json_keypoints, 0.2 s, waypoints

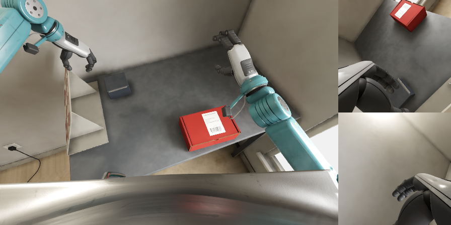R 476 -168 1276, 84 29 -45, 43 15 89, 73, tips 15 3 124, 21 91 125, 4 91 125. L 539 312 1177, 2 39 -92, -30 88 37, 44, tips 15 -17 124, 21 -76 126, 4 -76 125. Base. Camera 81 -3 1607, 50 -2 -86, -4 -100 0
{"right": {"points": [374.7, -203.0, 1329.9, 456.1, -174.9, 1234.4, 495.7, -161.1, 1317.0], "thumb": [14.8, 3.0, 124.3], "index": [21.2, 90.5, 125.0], "middle": [3.7, 90.8, 125.2]}, "left": {"points": [536.0, 264.9, 1287.4, 529.3, 339.7, 1188.6, 548.4, 283.8, 1165.4], "thumb": [15.3, -17.4, 124.2], "index": [20.9, -75.7, 125.6], "middle": [4.1, -76.1, 125.5]}, "base": [0.0, 0.0, 0.000]}

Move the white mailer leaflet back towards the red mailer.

{"right": {"points": [374.9, -202.4, 1329.9, 456.3, -174.5, 1234.3, 495.9, -160.7, 1316.9], "thumb": [15.0, 3.6, 124.1], "index": [21.1, 90.7, 125.0], "middle": [3.7, 91.0, 125.2]}, "left": {"points": [553.3, 298.1, 1262.5, 541.6, 380.6, 1170.7, 560.1, 328.5, 1142.5], "thumb": [15.2, -17.7, 124.2], "index": [20.9, -75.6, 125.6], "middle": [4.1, -75.1, 125.5]}, "base": [-0.1, -0.2, 0.000]}
